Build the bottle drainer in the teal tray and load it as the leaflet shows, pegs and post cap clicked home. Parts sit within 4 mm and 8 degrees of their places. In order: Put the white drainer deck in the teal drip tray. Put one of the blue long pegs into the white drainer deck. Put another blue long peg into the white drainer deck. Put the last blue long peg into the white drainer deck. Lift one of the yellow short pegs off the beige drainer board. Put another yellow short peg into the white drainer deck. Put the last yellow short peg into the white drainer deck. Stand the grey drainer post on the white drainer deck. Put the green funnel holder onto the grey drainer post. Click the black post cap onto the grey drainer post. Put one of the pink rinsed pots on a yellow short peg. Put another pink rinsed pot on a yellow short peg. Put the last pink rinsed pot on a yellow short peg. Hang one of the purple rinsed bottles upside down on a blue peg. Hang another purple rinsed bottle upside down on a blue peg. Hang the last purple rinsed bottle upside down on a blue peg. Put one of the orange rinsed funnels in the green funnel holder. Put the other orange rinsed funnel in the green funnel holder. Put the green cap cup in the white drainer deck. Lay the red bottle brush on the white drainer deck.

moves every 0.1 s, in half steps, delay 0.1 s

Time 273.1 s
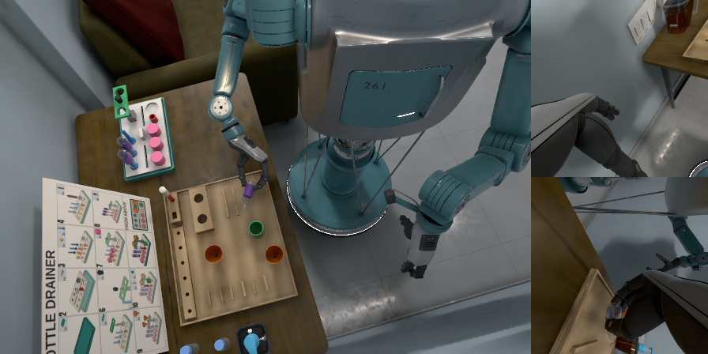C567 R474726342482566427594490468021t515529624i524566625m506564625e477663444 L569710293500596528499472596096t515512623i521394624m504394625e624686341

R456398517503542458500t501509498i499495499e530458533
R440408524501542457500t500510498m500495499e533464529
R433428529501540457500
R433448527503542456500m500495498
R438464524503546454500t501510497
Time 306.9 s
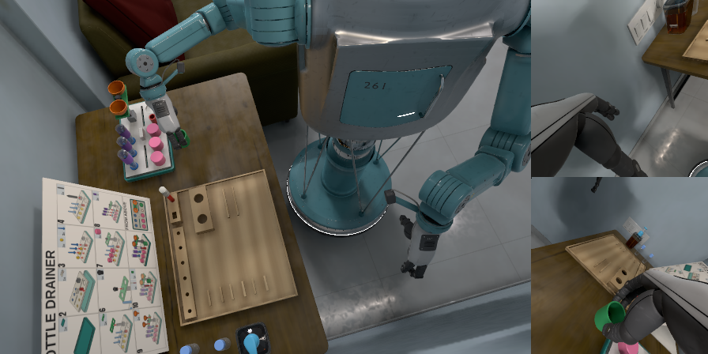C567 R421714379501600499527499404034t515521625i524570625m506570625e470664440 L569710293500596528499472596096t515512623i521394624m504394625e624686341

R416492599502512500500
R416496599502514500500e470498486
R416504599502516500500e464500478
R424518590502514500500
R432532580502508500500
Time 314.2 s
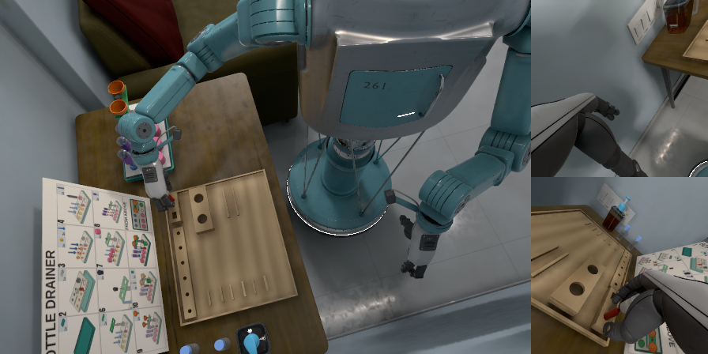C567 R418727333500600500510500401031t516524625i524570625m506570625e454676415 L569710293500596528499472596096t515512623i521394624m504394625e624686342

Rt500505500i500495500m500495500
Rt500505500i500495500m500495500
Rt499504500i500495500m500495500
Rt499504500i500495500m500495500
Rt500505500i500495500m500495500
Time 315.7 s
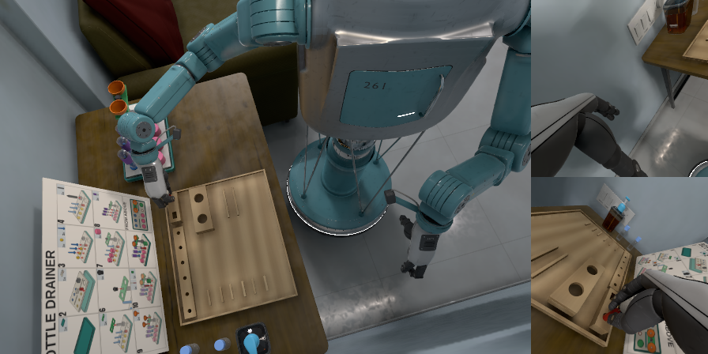C567 R418725333500600500510500401003t515538624i524556625m506556625e453675415 L569710293500596528499472596096t515512623i521394624m504394625e624686342

R500460500
R499456506
R494450521
R484450548
R473452582
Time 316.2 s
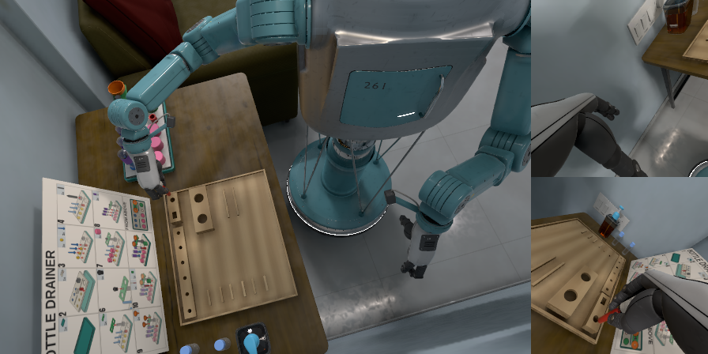C567 R416713338499600500510500401003t515538624i524556626m506556625e452671420 L569710293500596528499472596096t515512623i521394624m504394625e624686342

R466460607
R463466619502500498500
R461472621
R461476621
R461482621
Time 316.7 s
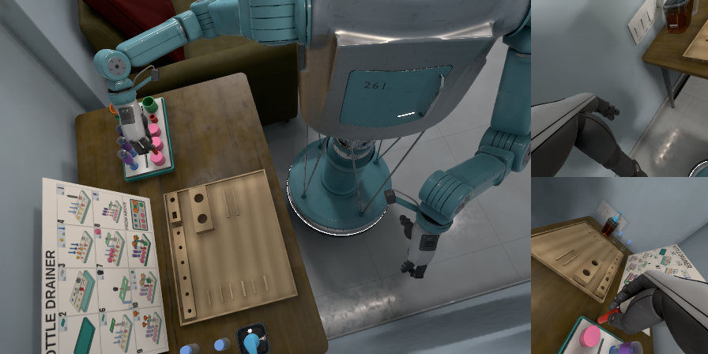C567 R406704369500600500510500401003t515538624i524556626m506556625e458663433 L569710293499596528499472596096t515512623i521394624m504394625e624686342

R460486623
R462492617502498498500e502488511
R466502607e498496502
R475516583
R484528550
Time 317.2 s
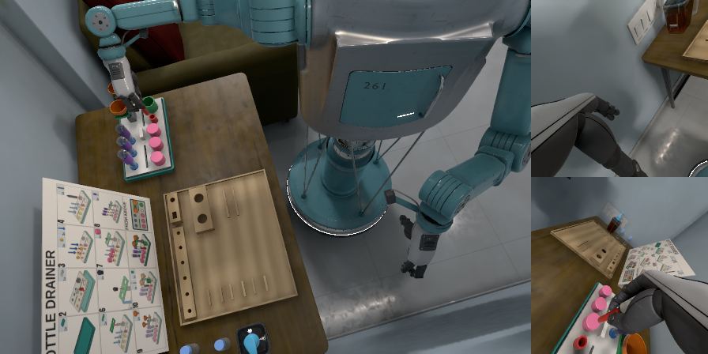C567 R397703398501600500511500401003t515538624i524556626m506556625e459660436 L569710293500596528499472596096t515512623i521394624m504394625e624686341

R491528523
hold
R500504500
hold
hold
R500510500
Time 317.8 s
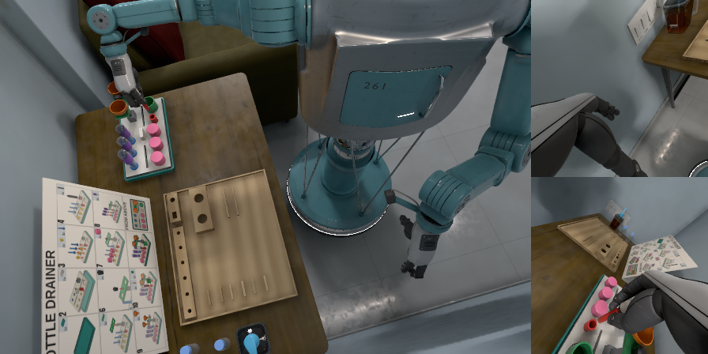C567 R396706401501600501511501401003t515538624i524556626m506556625e458660436 L569710293500596528499472596096t515512623i521394624m504394625e624686341

R500520500498500502500
R500526500
R502526502498500502500
R502524502498500502500
R502524500
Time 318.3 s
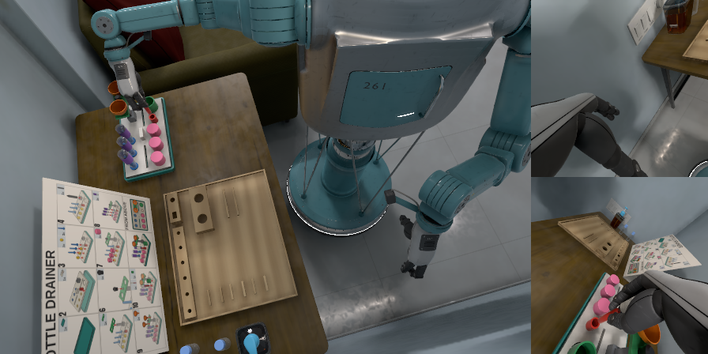C567 R396712401500600499511499401003t515538624i524556626m506556625e459663435 L569710293500596528499472596096t515512623i521394624m504394625e624686341

R500522500
R500520500
R500526500
R500534500
R500528500
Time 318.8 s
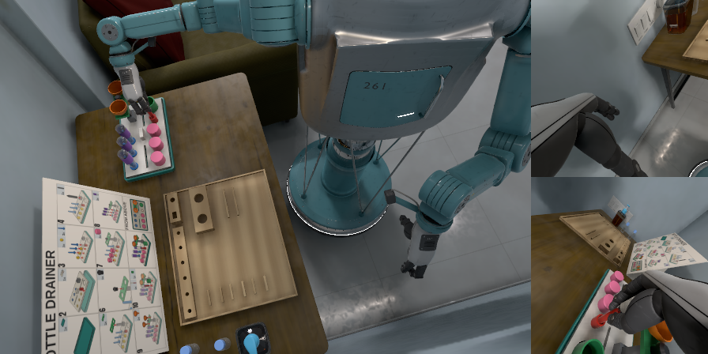C567 R396719401499600499511499401003t515538624i524556626m506556625e460665433 L569710293500596528499472596096t515512623i521394624m504394625e624686341

R500514500
R500506500
R500502500
hold
hold
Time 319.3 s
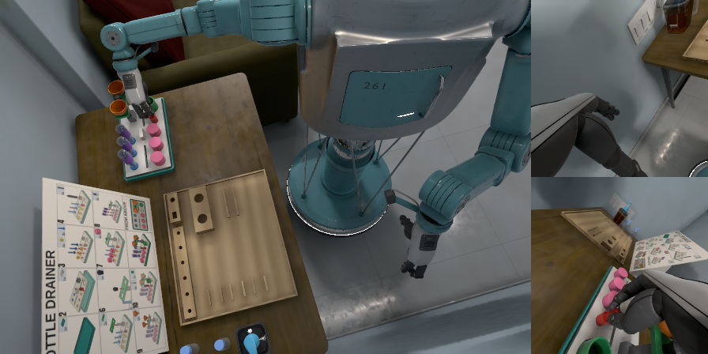C567 R396722401499600499511499401003t515538624i524556626m506556625e459666432 L569710293500596528499472596096t515512623i521394624m504394625e624686341

Rt500505499i500497499m500497499
Rt500499500i500499500m500499500
Ri500501500m500501500
Rt500499500i499502500m500502500
Rt500499500i500503500m500503500
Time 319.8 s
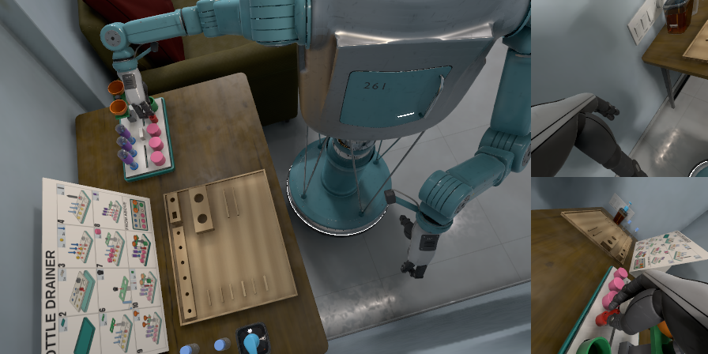C567 R396722401499600499511499401006t515536625i524557626m507557626e459666432 L569710293500596528499472596096t515512623i521394624m504394625e624686341

Rt500497500i500503500m500503500
Rt500492500i500509500m500509500
Rt500489500i500511500m500511500
hold
hold
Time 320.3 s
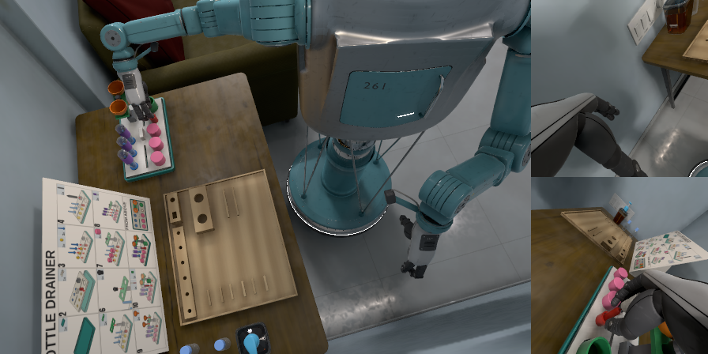C567 R396722401499600499511499401027t515526625i524568626m507569626e459666432 L569710293500596528499472596096t515512623i521394624m504394625e624686341

hold
hold
hold
hold
hold
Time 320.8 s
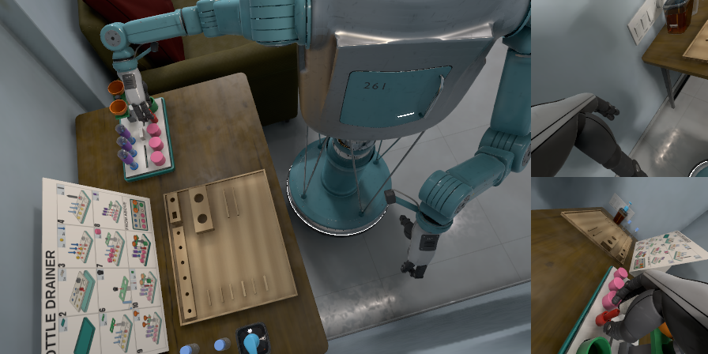C567 R396722401499600499511499401031t515524625i524570626m507570626e459666432 L569710293500596528499472596096t515512623i521394624m504394625e624686341

hold
R500476500
R500450500
R500418500
R502396500
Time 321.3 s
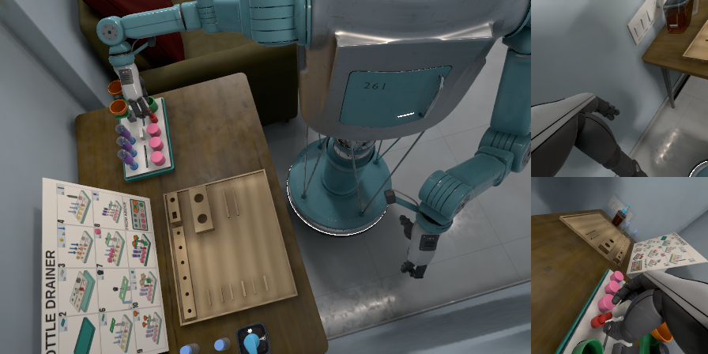C567 R396712401499600499511499401031t515524625i524570626m507570626e460663435 L569710293500596528499472596096t515512623i521394624m504394625e624686341

R510384500
R527386499498500500500
R553406499
R574434499
R572458499
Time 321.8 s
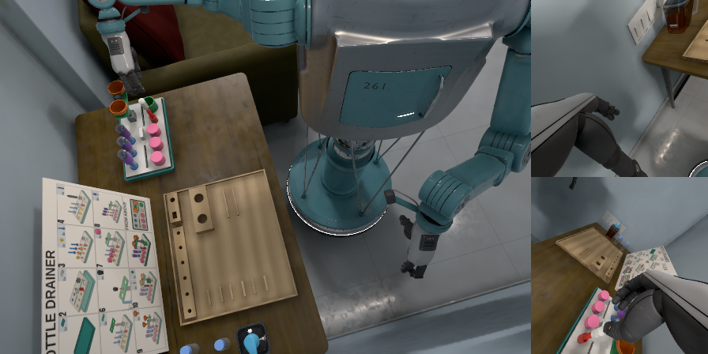C567 R407686401499600499511499401031t515524625i524570626m507570626e466656443 L569710293500596528499472596096t515512623i521394624m504394625e624686341

R553476499
R529490500
R508498500
hold
hold
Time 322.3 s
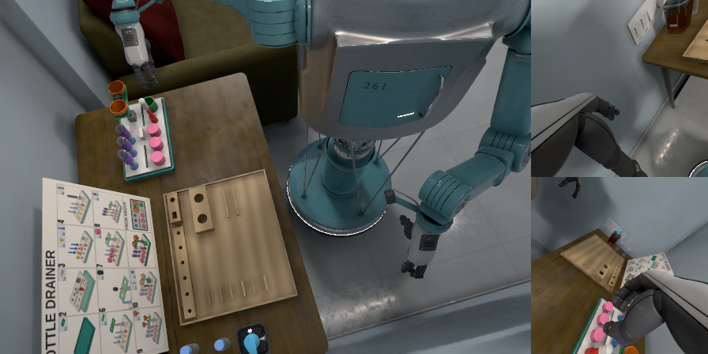C567 R414682400499600499511499401031t515524625i524570626m507570626e471656446 L569710293500596528499472596096t515512623i521394624m504394625e624686341

hold
hold
hold
hold
hold
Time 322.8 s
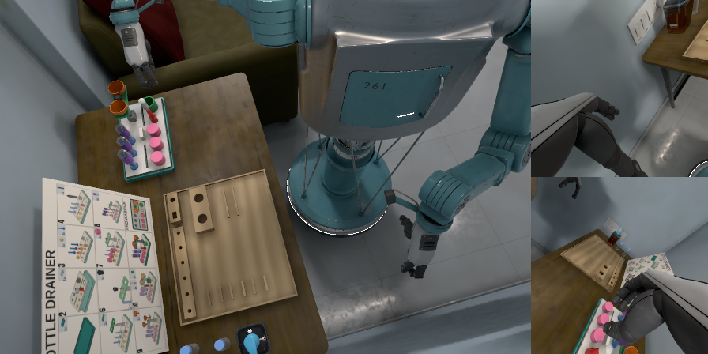C567 R414682400499600498511499401031t515524625i524570626m507570626e471656446 L569710293500596528499472596096t515512623i521394624m504394625e624686341

hold
hold
hold
hold
hold
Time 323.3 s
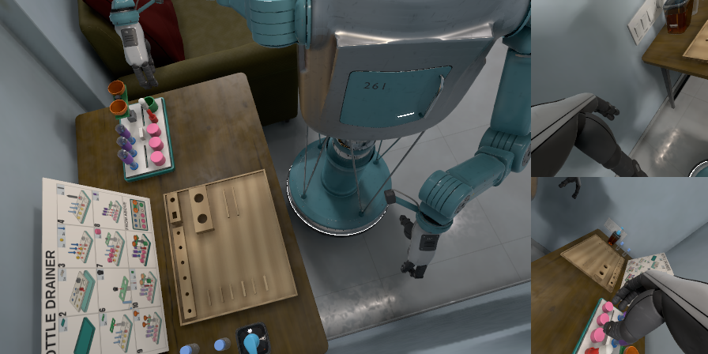C567 R414682400499600498511499401031t515524625i524570626m507570626e471656446 L569710293500596528499472596096t515512623i521394624m504394625e624686341

done
